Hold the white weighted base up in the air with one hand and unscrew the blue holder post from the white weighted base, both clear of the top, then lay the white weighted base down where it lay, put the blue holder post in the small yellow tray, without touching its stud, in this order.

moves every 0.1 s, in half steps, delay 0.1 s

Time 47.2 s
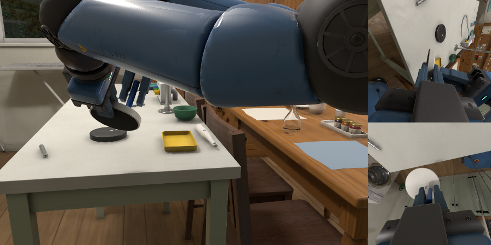C514 R477527403477588458597518486023e562488395 L468528396498565576523426563015e532495302

R507496496476582428500
R506494495476584428500
R506494495475584429500
R506494495476582430500
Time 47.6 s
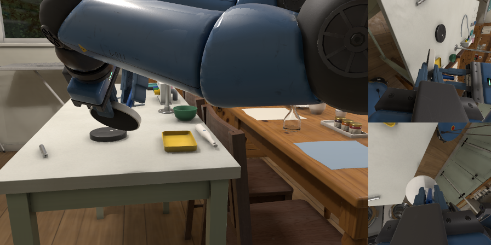C514 R478527402497586449565462434023e553478399 L468528396498565576523426563015e532495302

R505494496477576435500
R503494497481566445500
R502496499487546461500
R500498497494522481500
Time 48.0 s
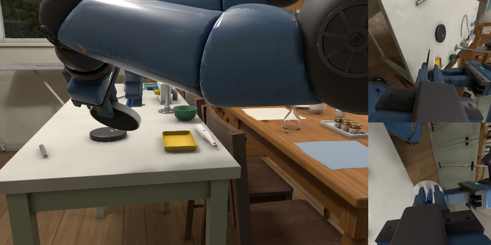C514 R479526402503575434495434425023e548469405 L468528396498565576523426563015e532495302

hold
hold
R504498499501494504477
R503498500504488510500
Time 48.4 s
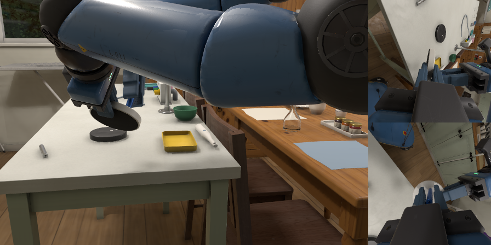C514 R478526402502572431482433428023e547467406 L468528396498565576523426563015e532495302

R503500500510470526500
R503500500516452542500
R501500502520434557500
R500500503523422568500
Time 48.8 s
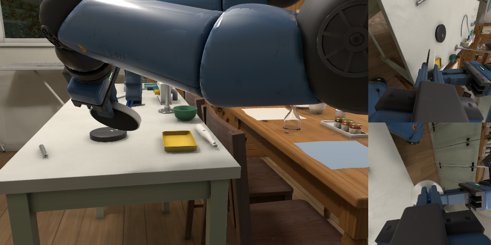C514 R478526402503578437511437423011e548471404 L468528396498565576523426563015e532495302

R498502501525418571500
R498500501525418571500
R497500503524418572500
R496500501524418572500
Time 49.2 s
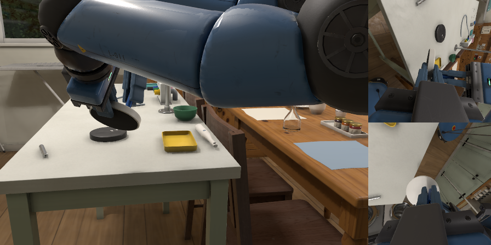C514 R478527403493588453579476443011e555481398 L468528395498565576523426563015e532495302

R497498500525418571500
R496496498525416571500
R497496497525416571500
R497496497525418571500
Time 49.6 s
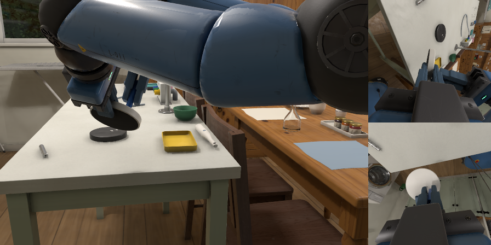C514 R477527403472587459595532503011e565490394 L468528395498565576523426563015e532495302

R499496496525418571500
R499494496525416571500
R500494494525418568500
R500494494524420567500
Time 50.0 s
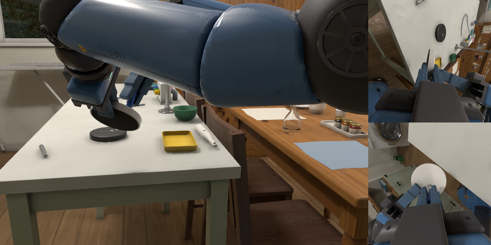C514 R476526403455575451545566560011e571494394 L468528395498565576523426563015e532495302

R503496495524422567500
R503496495525422568500
R506496495525420568500
R506496495525420568500
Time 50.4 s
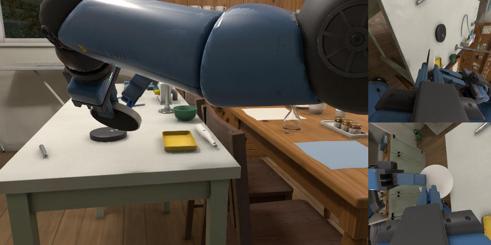C514 R475525402454561436468556576011e571493398 L468528395498565576523426564015e532495302

R506496495525422568500
R507498496525422568500
R507498496525422568500
R509498498525422568500
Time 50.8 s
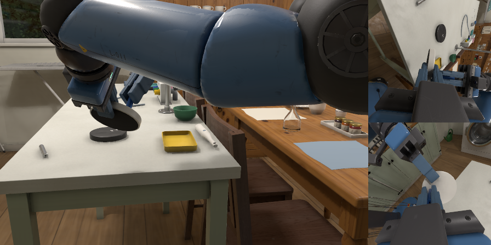C514 R476525401468553422411511544011e562484404 L468528396498565576523426564015e532495302

R509498498525422568500
R508500501525422568500
R507498502523426565500
R507498505520436557500
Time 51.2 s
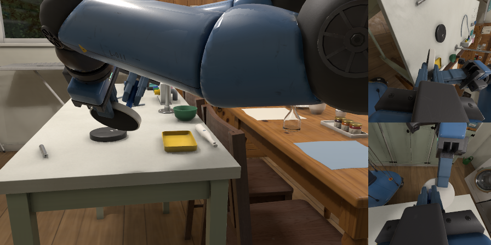C514 R477525401485556418407465492011e551471409 L468528396498565576523426563015e532495302

R505496503514454541500
R504496502507478520500
hold
hold
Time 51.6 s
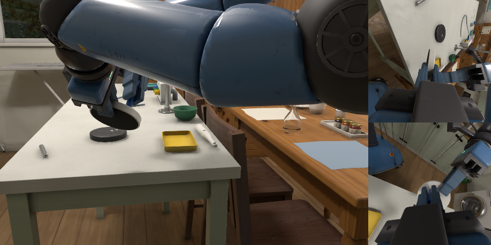C514 R478525401498564423437439452011e547466409 L468528396498565576523426563015e532495302

R501498502499506496512
R500498500496514490500
R500496500492530475500
R500494500486550457500
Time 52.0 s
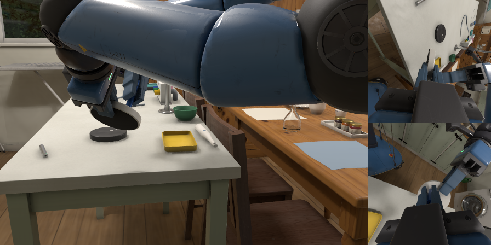C514 R478525401496563422433441455011e548466409 L468528396498565576523426563015e532495302

R499496498481566445500 L503494497
R497498497477574438500
R497498497476578433500
R496498498475578432500
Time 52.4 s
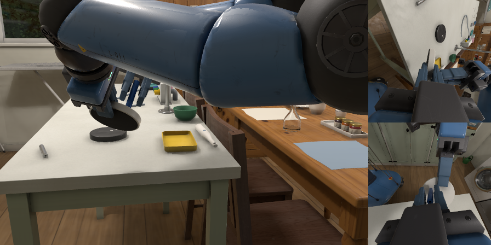C514 R477525401483556419404471500023e554475408 L468528396498565576523426563015e532495302

R496498498475578432500
R496498498476580433500
R497500500477580432500
R498502501475578432500
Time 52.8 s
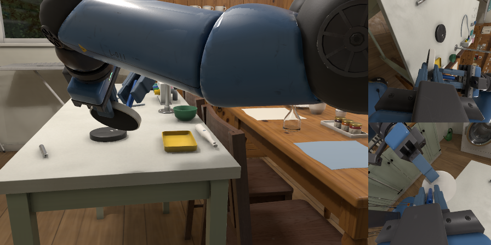C514 R476524402463555425421524557023e565487402 L468528396498565576523426563015e532495302

R498502501475578432500
R501502502475580432500
R501502502476580433500
R501502504476578433500
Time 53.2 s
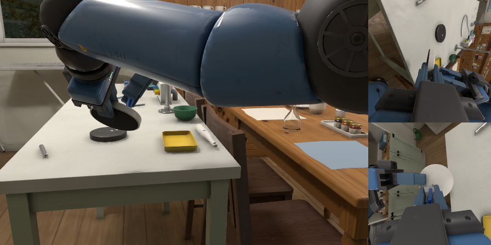C514 R476525402453565440488562577023e572494396 L468528396498565576523426563015e532495302

R503502503475580432500
R504500502475582429500
R506502500475582429500
R507502502475582429500
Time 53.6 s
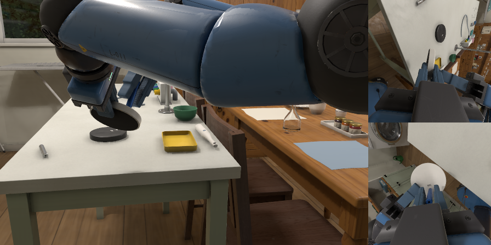C514 R476526403459579454563561548023e570494394 L468528396498565576523426563015e532495302

R507500499475582429500
R507498499475582429500
R507498499475584429500
R509498498476584428500
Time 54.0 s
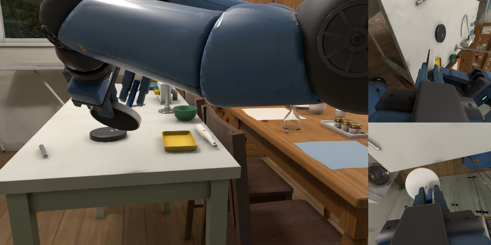C514 R477527403477588458597519487023e562488395 L468528396498565576523426563015e532495302

R507496496475582429500
R506496495475582429500
R506496495475582429500
R506494495475582429500
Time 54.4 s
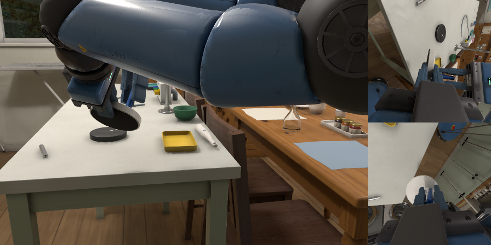C514 R478527403497586448565463434023e553478399 L468528396498565576523426563015e532495302

R505494496479578433500
R503494497482566444500
R502494496487546461500
R500496497494522481500
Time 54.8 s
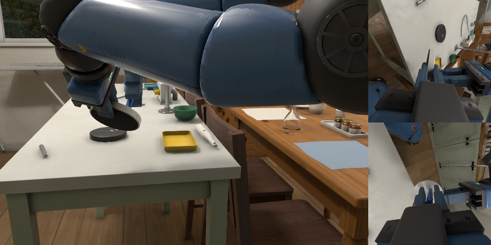C514 R478526402503575434495434425023e547469405 L468528396498565576523426563015e532495302

R502498499
hold
hold
R502498499501496504477
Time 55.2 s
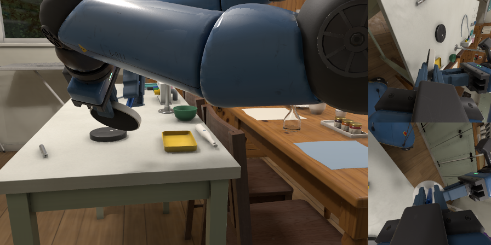C514 R478526402503573431482433428023e546467406 L468528396498565576523426563015e532495302

R503498500504488510500
R503500500510470526500
R503500500514450543500
R503502500519434558500
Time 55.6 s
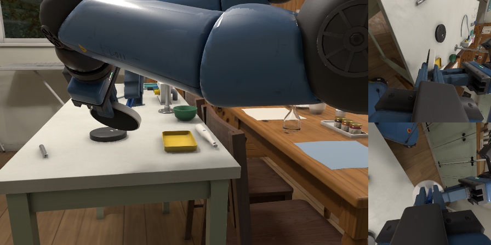C514 R478526402503575434497434425013e547469405 L468528396498565576523426563015e532495302

R501502502524424567500
R500502503525418571500
R498500501525416571500
R496500501525418571500
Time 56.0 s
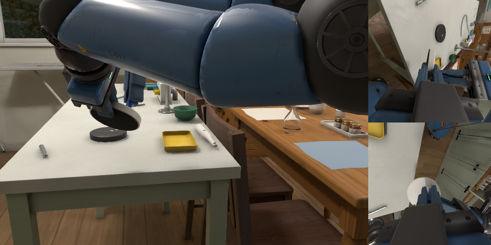C514 R478526403496586449565463434011e553478399 L468528396498565576523426563015e532495302

R496500501525418571500
R497498500525418571500
R496498498525418571500
R496496498525416571500
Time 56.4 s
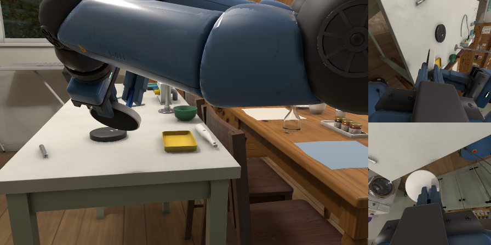C514 R477527404480588458597512478011e562488395 L468528396498565576523426563015e532495302

R497496497525416571500
R499496496525418571500
R499496496525418571500
R499494496525418571500
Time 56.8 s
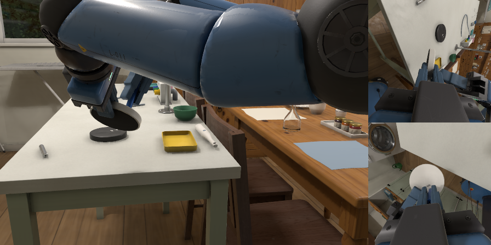C514 R476526403458578454563561548011e570494394 L468528396498565576523426563015e532495302

R500494494525420568500
R502494493524422567500
R503496495525422568500
R505496493525422568500
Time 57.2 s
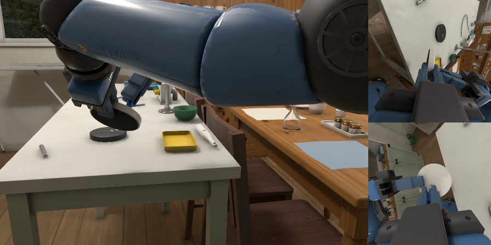C514 R475525403453564439487563577011e571493397 L468528396498565576523426564015e532495302

R506496495525422568500
R506496495525420568500
R506498495525422568500
R507498496525422568500
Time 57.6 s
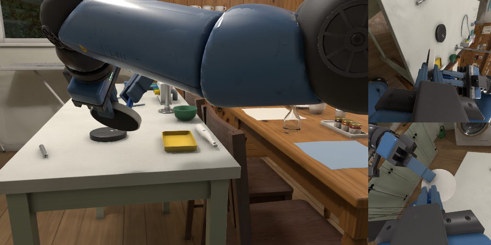C514 R476524402463554425421525556011e565487403 L468528396498565576523426564015e532495302

R507500496525422568500
R507500499525422568500
R508498501524422570500
R507498502523426565500
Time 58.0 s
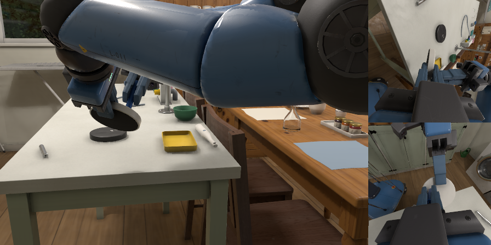C514 R477525401480554418403477508011e554474408 L468528396498565576523426564015e532495302

R507498502520436557500
R505498503516454542500
R504496502507478520500
hold
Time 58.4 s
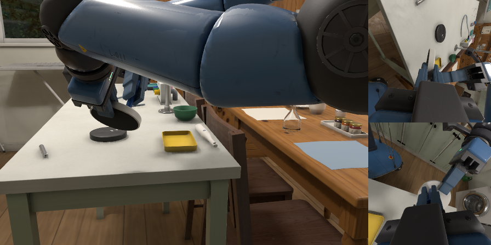C514 R478525402497563422435440454011e547466409 L468528396498565576523426563015e532495302

hold
R501498502499504496512
R500498500496512490500
R500496500492530475500
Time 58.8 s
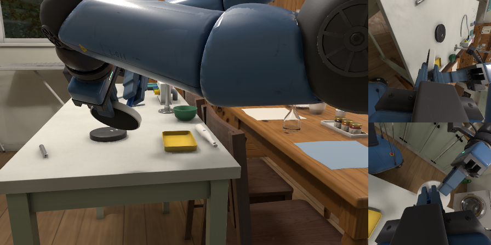C514 R478525402497563423436440453011e547465409 L468528396498565576523426563015e532495302

R500496497486550459500
R499496496481564445500
R497496497477574435500
R496496498476578433500
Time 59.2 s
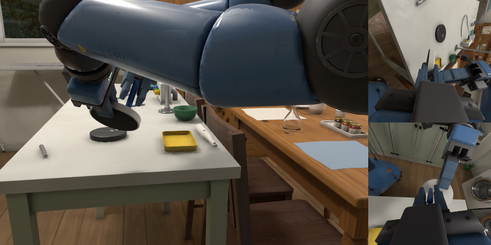C514 R478524402488557419410459485023e552472409 L468528396498565576523426563015e532495302

R497500497476580433500
R497500497475578432500
R497500500475578432500
R497500503476578433500
